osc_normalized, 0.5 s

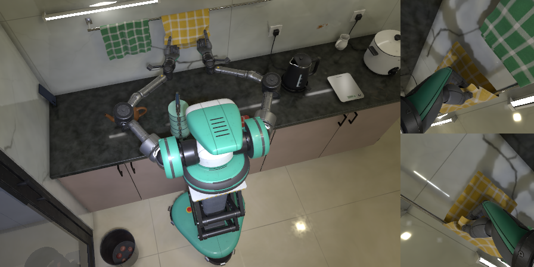R 692 -139 1305, 75 -5 66, 66 -4 -75, 0, tips 15 42 125, 21 52 126, 5 50 125, -10 43 56, -22 42 51. L 696 59 1300, 76 -27 58, -55 19 81, 0, tips 14 -40 125, 21 -50 126, 6 -47 126, -10 -43 56, -22 -42 51. Base. Camera -648 232 2518, 50 -13 -85, -25 -97 -1

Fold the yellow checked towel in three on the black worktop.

[-0.245, -0.002, 0.469, -0.004, 0.027, 0.033, 1.00, 0.000, 0.000, 0.000, 0.000, 0.000, 0.000, 0.000, 0.000, 0.000, 0.000, 0.000, 0.000, 0.000, 0.000, 0.000, -0.257, 0.004, 0.475, -0.003, -0.006, 0.161, 0.99, 0.000, 0.000, 0.000, 0.000, 0.000, 0.000, 0.000, 0.000, 0.000, 0.000, 0.000, 0.000, 0.000, 0.000, 0.000, 0.000, 0.000, 0.000]
